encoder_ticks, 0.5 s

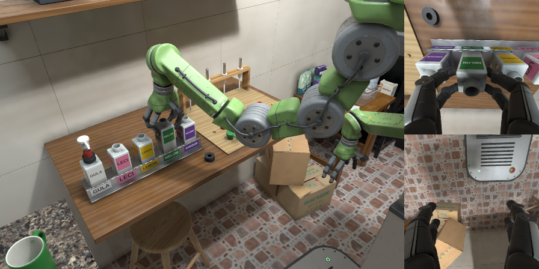R joints -3 -52 49 72 156 82 70, 252 -187 713, 0 0 -100, 0 100 0, 126, tips 18 -74 147, 18 74 147, -18 74 147, -18 -74 147. L joints 34 17 33 76 120 155 -3, 523 466 1044, 21 1 -98, -8 100 0, 45, tips 18 31 146, 18 -31 146, -18 -30 146, -18 31 146. Torso joints 792. Base. Camera -244 773 1584, 70 -41 -58, -53 -85 -3
2011,1461,2609,2866,3827,2987,2840,126,18,-74,147,18,74,147,-18,74,147,-18,-74,147,2437,2245,2426,2910,3417,3817,2017,45,18,31,146,18,-31,146,-18,-30,146,-18,31,146,792,0,0,2048

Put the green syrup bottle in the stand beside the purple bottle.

2011,1461,2609,2866,3827,2987,2840,126,18,-74,147,18,74,147,-18,74,147,-18,-74,147,2437,2252,2362,2941,3475,3747,2072,31,18,4,137,18,7,130,-18,8,130,-18,-7,130,792,0,0,2048
